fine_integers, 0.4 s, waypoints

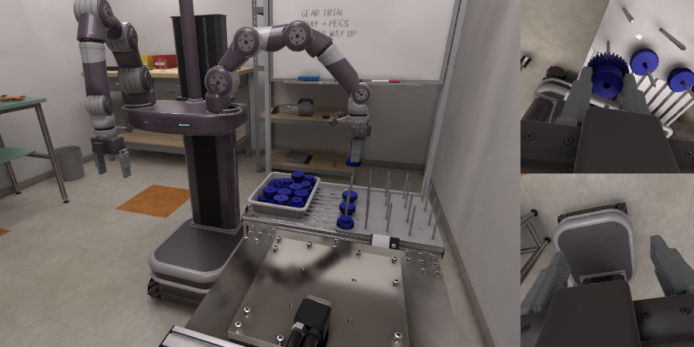R 332 -105 131, 0 0 -100, 0 -100 0, 94. L -12 655 141, 0 0 -100, 97 25 0, 34. Base. Camera 1087 691 524, -87 -31 -39, -33 94 -2
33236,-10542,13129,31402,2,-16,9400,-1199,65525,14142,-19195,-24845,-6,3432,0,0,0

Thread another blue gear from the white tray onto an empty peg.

33284,-10579,13068,31413,2,-16,9400,-1265,65714,14142,-19173,-24799,-100,2506,24,10,-12
